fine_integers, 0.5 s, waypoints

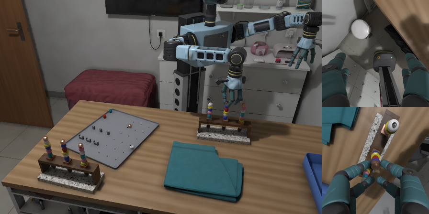R 538 -287 1042, 0 -1 -100, -94 33 0, 16, tips 18 -16 130, 19 17 131, -19 9 128, -19 -9 128. L 562 185 1139, 0 0 -100, 0 -100 0, 112, tips 19 66 131, 19 -66 131, -19 -66 131, -19 66 131. Base. Camera 1245 -1132 1657, -72 47 -52, 55 84 0
53817,-28693,104236,18198,-25601,101,1648,1836,-1571,12997,1857,1697,13098,-1857,876,12795,-1857,-923,12782,56191,18490,113944,-31405,-20,31,11170,1856,6611,13104,1857,-6609,13103,-1857,-6609,13104,-1857,6615,13101,0,0,0

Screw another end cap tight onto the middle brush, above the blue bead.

52074,-28970,104285,28371,-13466,-15,1655,1836,-1579,12995,1857,1669,13087,-1857,884,12790,-1857,-933,12777,56169,18475,113955,-31403,-19,7,11170,1856,6611,13104,1857,-6609,13103,-1857,-6609,13104,-1857,6615,13101,-1,-7,1
